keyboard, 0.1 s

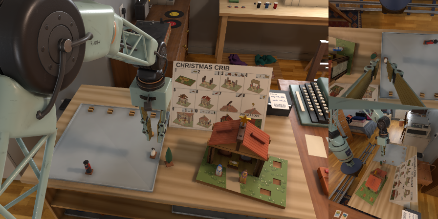R -51 734 674, 0 100 -1, -97 1 25, 29. Base. Camera 888, -1 67 74, 100 2 0

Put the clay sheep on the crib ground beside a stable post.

> a3 f16 w2
